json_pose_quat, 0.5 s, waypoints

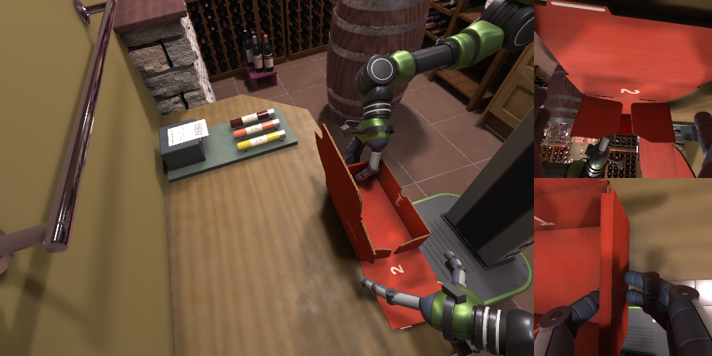R 467 -104 847, 34 20 -92, 2 -98 -21, 7, tips 0 -14 144, 12 10 145, -12 10 145. L 495 158 853, -4 -77 -63, 100 -6 0, 126, tips 0 87 138, 12 -86 140, -12 -86 140. Base. Camera 750 266 1410, -8 -61 -78, -95 28 -12
{"right": {"position": [0.467, -0.104, 0.847], "rotation": [0.106, -0.979, 0.009, -0.175], "gripper": 0.007, "thumb": [0.000, -0.014, 0.144], "index": [0.012, 0.010, 0.145], "middle": [-0.012, 0.010, 0.145]}, "left": {"position": [0.495, 0.158, 0.853], "rotation": [0.296, 0.658, 0.619, -0.311], "gripper": 0.126, "thumb": [0.000, 0.087, 0.138], "index": [0.012, -0.086, 0.140], "middle": [-0.012, -0.086, 0.140]}, "base": [0.000, 0.000, 0.000]}

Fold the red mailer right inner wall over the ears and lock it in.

{"right": {"rotation": [0.106, -0.979, 0.009, -0.174], "gripper": 0.000, "thumb": [0.000, -0.010, 0.143], "index": [0.012, 0.008, 0.145], "middle": [-0.012, 0.005, 0.143]}, "left": {"position": [0.465, 0.178, 0.908], "rotation": [0.278, 0.772, 0.530, -0.214], "thumb": [0.000, 0.072, 0.146], "index": [0.012, -0.070, 0.146], "middle": [-0.012, -0.069, 0.146]}}
